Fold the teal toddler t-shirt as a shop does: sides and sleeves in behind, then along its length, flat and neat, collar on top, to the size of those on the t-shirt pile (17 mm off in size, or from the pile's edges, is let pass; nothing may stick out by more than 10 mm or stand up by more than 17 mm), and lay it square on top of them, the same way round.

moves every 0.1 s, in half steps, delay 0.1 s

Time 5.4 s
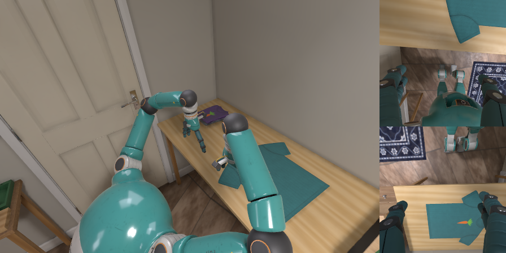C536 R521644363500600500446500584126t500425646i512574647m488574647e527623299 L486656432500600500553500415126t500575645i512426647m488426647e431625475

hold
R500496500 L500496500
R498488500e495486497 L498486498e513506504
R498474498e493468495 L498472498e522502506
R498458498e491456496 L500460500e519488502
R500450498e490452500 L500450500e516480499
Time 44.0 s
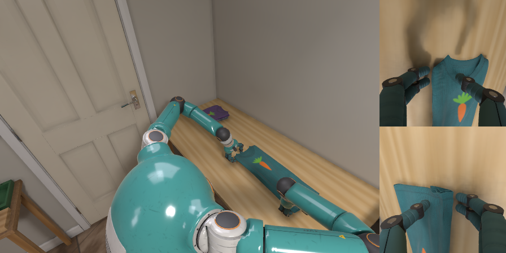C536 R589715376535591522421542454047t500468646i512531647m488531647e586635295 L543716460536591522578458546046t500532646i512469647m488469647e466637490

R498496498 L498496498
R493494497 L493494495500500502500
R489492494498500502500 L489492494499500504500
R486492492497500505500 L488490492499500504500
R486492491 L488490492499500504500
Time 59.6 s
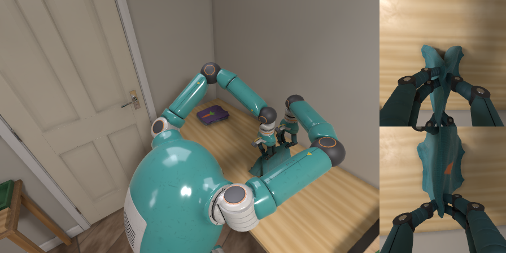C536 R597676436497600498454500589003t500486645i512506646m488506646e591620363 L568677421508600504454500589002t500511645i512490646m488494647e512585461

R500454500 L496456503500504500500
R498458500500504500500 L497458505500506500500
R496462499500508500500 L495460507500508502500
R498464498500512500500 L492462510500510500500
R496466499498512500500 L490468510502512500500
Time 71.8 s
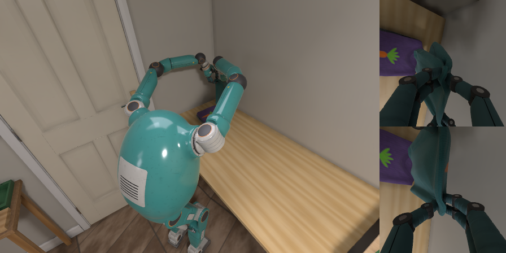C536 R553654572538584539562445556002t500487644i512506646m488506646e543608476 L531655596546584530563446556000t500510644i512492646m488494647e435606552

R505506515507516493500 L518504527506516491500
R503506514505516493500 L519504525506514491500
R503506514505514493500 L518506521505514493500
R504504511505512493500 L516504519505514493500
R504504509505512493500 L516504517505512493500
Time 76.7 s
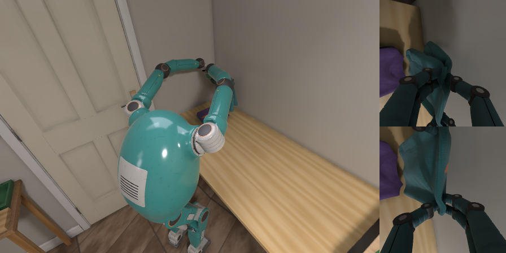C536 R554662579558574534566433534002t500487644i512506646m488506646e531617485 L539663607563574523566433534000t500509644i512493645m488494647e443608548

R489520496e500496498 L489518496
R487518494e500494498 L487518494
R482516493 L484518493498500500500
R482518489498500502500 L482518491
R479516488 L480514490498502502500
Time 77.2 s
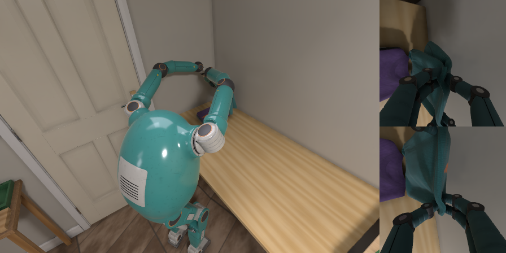C536 R551667577558574534566433534002t500487644i512506646m488506646e532616485 L536668606563574523566433535000t500509644i512493645m488494647e440607550

R477516488499500504500 L477514488
R477516488 L477514488499500504500
R479516488496500503500 L477516488
R479516488496500503500 L477516488498500502500e481496508
R478518490499500504500 L478516490498500502500e477500509
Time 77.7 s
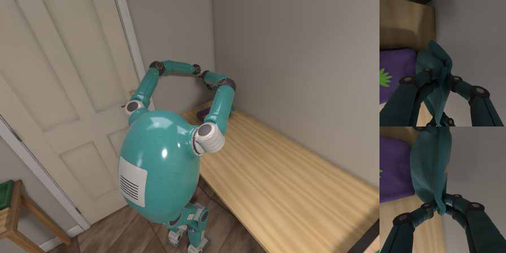C536 R544672574555577532568436536002t500487644i512506646m488506646e533616484 L529673602561576522568436535000t500509644i512493645m488494647e434604551

R480518490 L480518492498500502500e483502507
R482518489498500502500 L482520489499500504500
R482516489498500502500 L482516489499500504500
R480516490499502504500 L480516490
R480516492 L480516492498500502500
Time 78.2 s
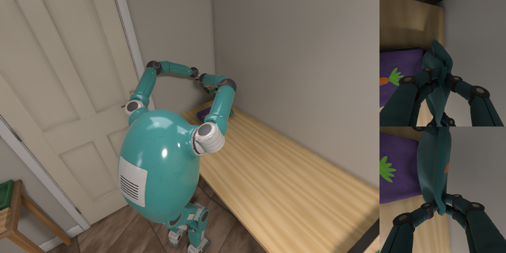C536 R539677571553578532570438536002t500487644i512506646m488506646e534617484 L524678599559578521570438536000t500509644i512493645m488494647e430603552

R482516491498500502500 L482516491496500503500
R484516491496500503500 L484516491e483506507
R486516491499500504500 L484516493498500502500e485506507
R484516491499500504500 L484514493499502504500e489504504
R486514492 L486512492e489504504
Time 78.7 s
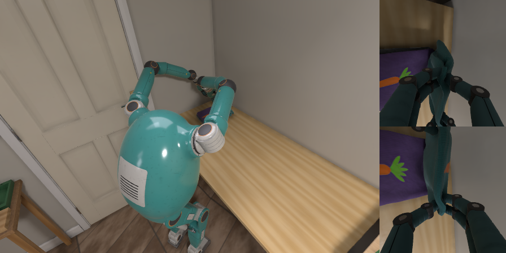C536 R534681569551580531571440537002t500487644i512506646m488506646e534618484 L520682597557580519571440537000t500509644i512493645m488494647e427603553

R487512494498500502500 L486514492498500502500e489504504
R489508494 L489510496e489504504
R489510494498500502500 L489510496498500502500
R491510496 L491510496
R495506497 L493506497500500502500
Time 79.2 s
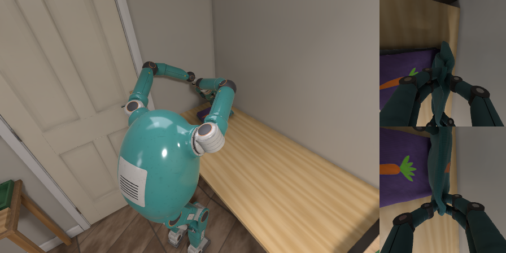C536 R531684567549582529573443538002t500487644i512506646m488506646e533619485 L516685595555581518572442538000t500509644i512493645m488494647e424604554

hold
hold
hold
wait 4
R496504499 L496504499
R491508496 L493508495
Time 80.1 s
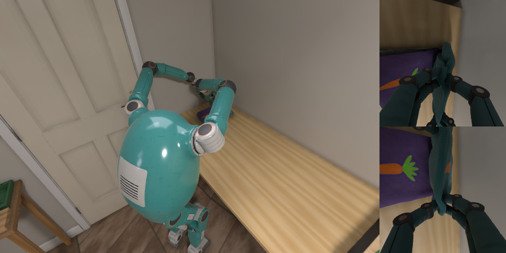C536 R530685566549582529573443538002t500487644i512506646m488506646e533619485 L515686595555582518573443538000t500509644i512493645m488494647e424604554

R489510494498500502500 L489510496e487506505
R488510492 L487510494498500502500e485510507
R486514492 L486514492e489506504
R486514492500500502500 L486512492e490500502
R484516491498500502500 L484514493498500502500e489506504
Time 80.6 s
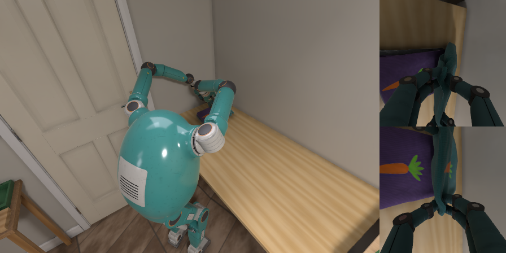C536 R527687565549582529573443538002t500487644i512506646m488506646e533620485 L512689593554582518573444538000t500509644i512493645m488494647e421605554

R484514491498500502500 L484514493e489506504
R482518491498500502500 L482518491498500502500e489506504
R482516491498500502500 L482516491500500502500e487506505
R482518489498500502500 L482518491499500504500e487508505
R482516491499500504500 L482516491e491506504
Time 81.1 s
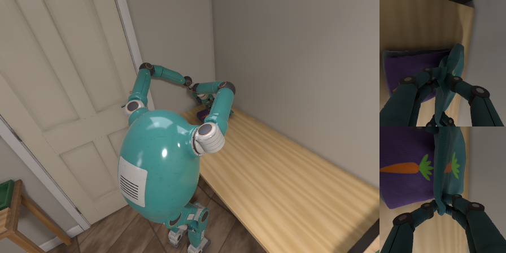C536 R523692563547584528574446539002t500487644i512506646m488506646e532621485 L508693591552583517574445539000t500509644i512493645m488494647e418606555

R482518491 L482518489498500502500e485510505
R480518490498500502500 L480518490498500502500e481512506
R480516490498500502500 L480516492498500502500e489508504
R480516490499500504500 L482516491498500502500e487510505
R482520489 L482520489499500504500e485512505
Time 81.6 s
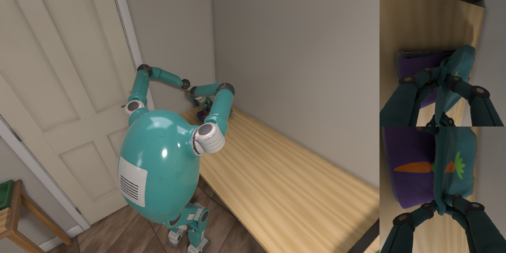C536 R517697560545585527576448539002t500487644i512506646m488506646e532623486 L503698588550585516576448540000t500509644i512493645m488494647e414608556

R482518489498500502500 L480518492
R482516489498500502500 L480516492498500502500
R482516489497502505500 L482516489499500504500e486508503
R482516491 L484514491499500504500e483516505
R484516491498500502500 L484516493e487514505
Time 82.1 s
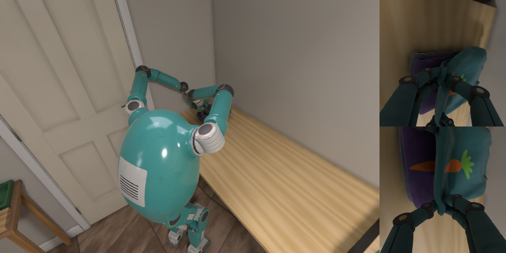C536 R512701557542587526577451540002t500487644i512506646m488506646e531626487 L497703586547587515577451540000t500509644i512493645m488494647e410610557

R484512493498498502500 L484514493498500502500e490506502
R484514493499500504500 L484514493e494498499
R486514492 L484512493498500502500
R488510492498500502500 L489510494498502502500
R489510494 L489510494
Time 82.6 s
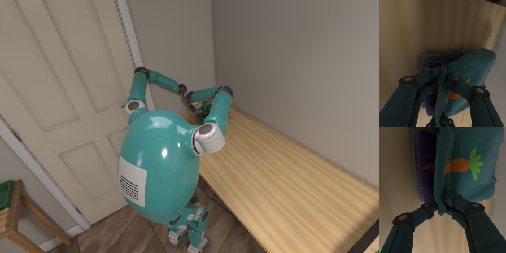C536 R508705555540588525579453540002t500487644i512506646m488506646e530628487 L493706583546588514578453541000t500509644i512493646m488494647e407612558

R489508494498500502500 L489510494498500502500e492506502
Le492506502
R498502498
R500502500
hold
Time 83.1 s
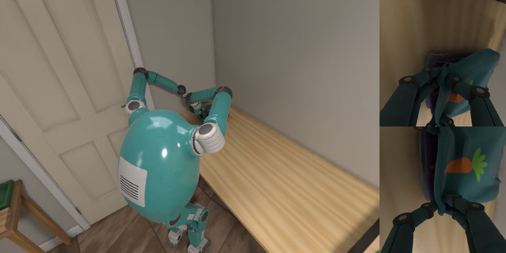C536 R506707554539589524579455541002t500487644i512506646m488506646e529628488 L491708582545589513579454541000t500509644i512492646m488494647e406613558

hold
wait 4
R507494503 L505496503
R511488506502500498500 L511488506502500498500
R516484509 L516484509
R518482509501500496500 L518480511502500498500
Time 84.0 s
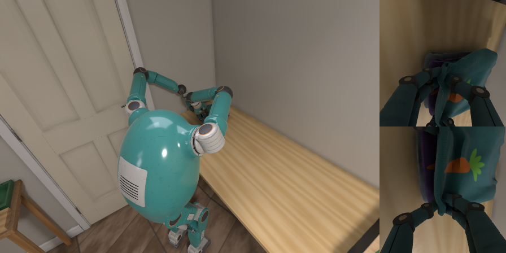C536 R507705555539589524579454541002t500487644i512506646m488506646e530628487 L493706583545588513579454541000t500509644i512492646m488494647e406613558

R520480508501500496500 L518480511502500498500
R520478510502500498500e504484497 L520478510501500496500
R520476510504500497500e504482497 L522476510503500495500
R522476510503500495500e504484497 L522474510503500495500
R523474512501500496500 L523474512501500496500
